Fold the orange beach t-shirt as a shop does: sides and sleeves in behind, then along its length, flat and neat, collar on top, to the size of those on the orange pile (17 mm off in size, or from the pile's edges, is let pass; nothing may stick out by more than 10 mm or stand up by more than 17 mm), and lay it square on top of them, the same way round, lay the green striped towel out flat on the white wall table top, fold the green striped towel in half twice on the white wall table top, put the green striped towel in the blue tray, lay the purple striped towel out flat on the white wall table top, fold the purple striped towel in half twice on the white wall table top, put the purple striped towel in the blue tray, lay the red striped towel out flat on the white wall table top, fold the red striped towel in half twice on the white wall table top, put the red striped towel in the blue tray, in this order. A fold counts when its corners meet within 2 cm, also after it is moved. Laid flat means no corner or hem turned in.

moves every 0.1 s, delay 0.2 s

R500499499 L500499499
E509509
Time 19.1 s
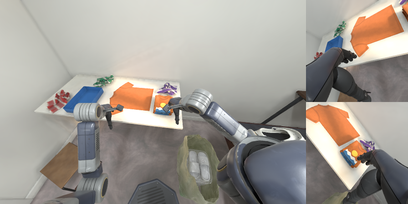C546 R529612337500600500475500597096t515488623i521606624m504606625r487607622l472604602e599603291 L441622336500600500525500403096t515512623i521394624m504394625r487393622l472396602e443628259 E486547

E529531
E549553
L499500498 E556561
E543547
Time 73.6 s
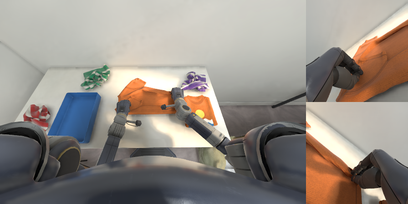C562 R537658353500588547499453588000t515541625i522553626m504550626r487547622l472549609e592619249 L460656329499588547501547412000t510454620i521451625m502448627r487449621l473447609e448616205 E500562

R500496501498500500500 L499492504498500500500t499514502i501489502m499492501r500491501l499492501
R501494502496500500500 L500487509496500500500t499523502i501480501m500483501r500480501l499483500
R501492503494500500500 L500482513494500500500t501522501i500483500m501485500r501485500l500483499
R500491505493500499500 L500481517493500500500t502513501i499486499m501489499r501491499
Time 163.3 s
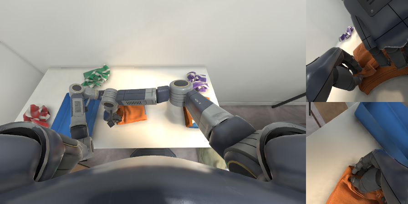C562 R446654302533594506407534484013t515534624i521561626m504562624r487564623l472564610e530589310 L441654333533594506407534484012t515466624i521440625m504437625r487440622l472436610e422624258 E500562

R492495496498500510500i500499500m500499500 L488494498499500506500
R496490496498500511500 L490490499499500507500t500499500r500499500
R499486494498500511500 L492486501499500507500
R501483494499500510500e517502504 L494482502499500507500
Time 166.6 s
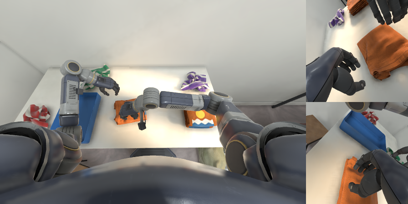C562 R470636300496600500400496504035t515522624i521572626m504572625r487573621l472574610e575601303 L437636339496600499402496483035t515478624i521428625m504428625r487428622l472426609e411615270 E500562

R518503509500494508500 L533502500498500508500
R516504509499495508500e523499485 L533502500499500508500
R515504508499495509500 L532502499499500509500
R514504508500496509500 L532502499499500509500
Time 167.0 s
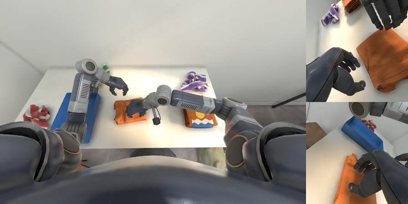C562 R478637304484599499401484495036t515521624i521572626m504572625r487573621l472574610e587602296 L450636340484599497403484483036t515479624i521428625m504428625r487427622l472425609e414615275 E500562

R512505507499496509500 L532504499499500509500
R511506507499496509500 L531506499499500509500
R510508507499497510500 L531508499498500509500
R509508507499497510500 L531509499498500510500
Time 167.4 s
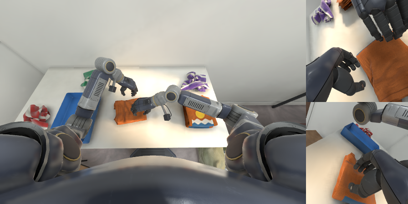C562 R483639308471596496405471489036t515521624i521572626m504572625r487573621l472574610e594604288 L463638340471596495406470483036t515479624i521428625m504428625r487427622l472425609e418613282 E500562

R508508506499497509500 L529509499499500509500
R506507505499498508500 L525508499499500508500e514491519
R503505504499499506500 L518507498499500506500
R501504503500499505500 L513505498500500504500
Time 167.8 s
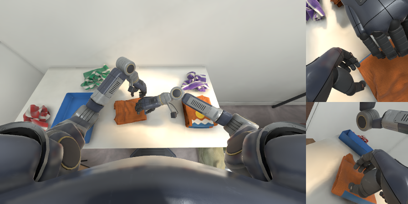C562 R486642311457590493411457486036t515521624i521572626m504572625r487573621l472574610e595609278 L476642340457590492411457484036t515479624i521428625m504428625r487427622l472425609e424610291 E500562

L507503499500500502500
R500500499
hold
hold
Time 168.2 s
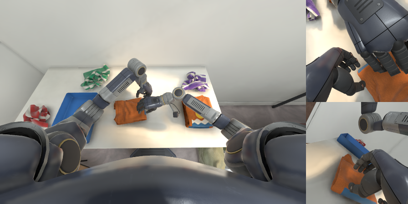C562 R487644312450586492415450485036t515521624i521572626m504572625r487573621l472574610e593613275 L482644339451587491415450485036t515479624i521428625m504428625r487427622l472425609e428608296 E500562

R500500499
hold
hold
L499500499
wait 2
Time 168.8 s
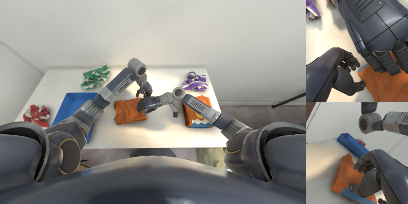C562 R487644312451587492415450485036t515521624i521572626m504572625r487573621l472574610e593613275 L482644339451587491415450485036t515479624i521428625m504428625r487427622l472425609e428608296 E500562

L500499499
hold
R500501499 L500500499
R501503499 L500503499
R501506499 L500507499
R501509499e500500500 L501509499
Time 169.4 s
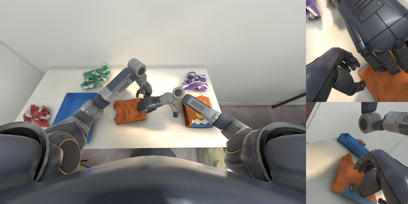C562 R487645312451587492415450485036t515521624i521572626m504572625r487573621l472574610e593613275 L482644339451587491415450485036t515479624i521428625m504428625r487427622l472425609e428608296 E500562

R501511499 L501511499
R501513499 L501513499
R501514499 L500513499
R500514499 L499513499
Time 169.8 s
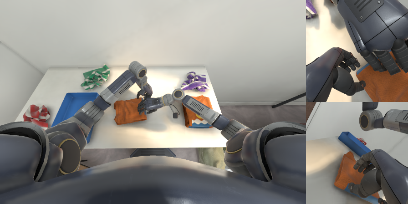C562 R488649312451587492415450485036t515521624i521572626m504572625r487573621l472574610e593613274 L482649339451587491415450485036t515479624i521428625m504428625r487427622l472425609e429609295 E500562

R499513499 L499513499
R499512499 L499512498
R499509499 L498510499
R498507499 L498507499
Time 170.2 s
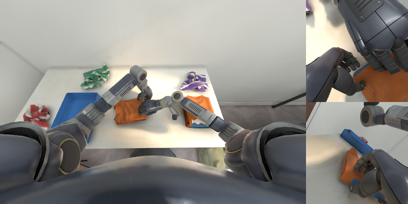C562 R487655312451587492415450485036t515521624i521572626m504572625r487573621l472574610e590615272 L482655339451587491415450485036t515479624i521428625m504428625r487427622l472425609e429611293 E500562

R499504499 L499504499
hold
hold
R499502499t500497501
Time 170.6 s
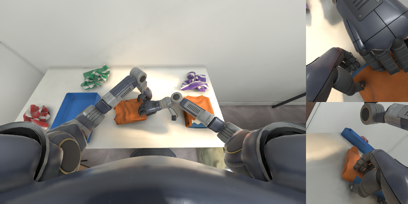C562 R487657313451587492415450485034t515524624i521572626m504572625r487573621l472574610e589616272 L482658339451587491415450485036t515479624i521428625m504428625r487427622l472425609e429612291 E500562

Rt500496501
Li501499501
Rt500495502
Rt500494502
hold
Rt499493501
Li500498500
Rt499492500
Rt499496500i500498500 Lt500499500i500501500r500501500l500501500
R498504498t500504500i500494500m500495500r500495500l500496500 L498501499t500495500i500505500m500505500r500505500l500505500
R496504498t500503500 L496501499
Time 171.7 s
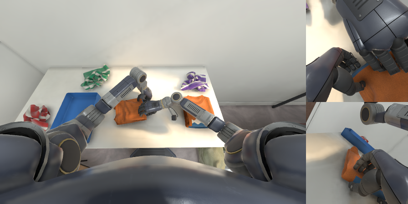C562 R487657313451587492415450485034t515523624i521572626m504572625r487573621l472574610e589616272 L482658340451587491415450485036t515479624i521428625m504428625r487427622l472425609e429612292 E500562

R494504498t500503500i500494500m500495500r500495500l500495500 L495501498t500496500i500505500m500505500r500505500l500505500
R494503498t500502500i500494500m500495500r500495500l500495500 L495501498t500496500i500505500m500505500r500505500l500505500
R494503498500500500500t500502501i500494500r500495500l500494500 L495501499t500496500i500505500m500505500r500505500l500505500
R495503498i500494500m500495500r500495500l500494500 L495501499t500496500i500506500m500505500r500505500l500505500
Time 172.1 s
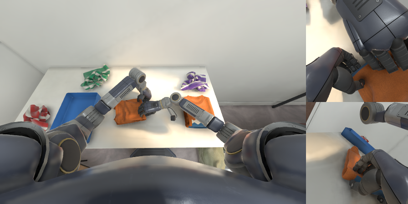C562 R486658312451587492415450485022t515529624i521565626m504567625r487567621l472569610e588616272 L480658339451587491415450485025t515474624i521434626m504433625r487433622l472431609e428613290 E500562

R495503498t500501501i500493500m500495500r500495500l501494500 L495501498t500496500i500506500m500505500r500505500l500505500
R494504497t500502500i500493499m500495500r500495500l501494500 L495501498t500496500i500506500m500505500r500505500l500505500
Rt499503500i500492499m500495500r500495500l500494500 L496501499t500495500i500507500m500505500r500505500l501505500
Ri500493499m500495500r500495500l500494500 L498501499t500494500i500507499m500505500r500505500l501505500
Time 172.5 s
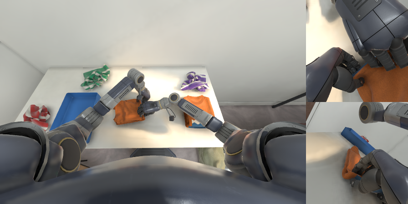C562 R484659312451587492415450485011t515534624i521558626m504561625r487561621l472562610e587617273 L478659339451587491415450485015t515470625i521440626m504440625r487440622l472438609e427613289 E500562

Rt500502501i500493499m500494500r500495500l500494500 Lt500493500i499509499m500505500r500505500l500505500
Rt500498500i500497499m500494499r500494500l500494499 Li499508498m500506499r500506500l500505500
Rm500493499r500494500l500494499 Lt500497499i499505499m500506500r500506500l500505500
Rm500493499r501494499 Li500503499m500506500r500506500l500505500
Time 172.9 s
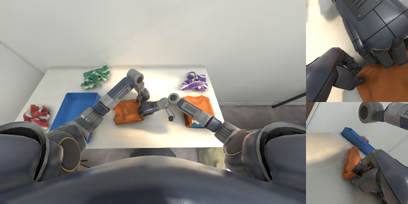C562 R483659312451586492415450485006t515535625i522555627m504556626r487555622l472554610e587617273 L478659339451587491415450485009t515469626i521445627m504445626r487446622l472445609e427614289 E500562

Rm500493499r501494499 Lm500507499l500504500
Rt501507499i499493498m500496498 Lt501482496i499509497m501503498
Rt502521492i498485494m501493495 Lt502468489i498516494m501506496
Rt504534484i498479490m501489493 Lt504457480i498523489m501509493
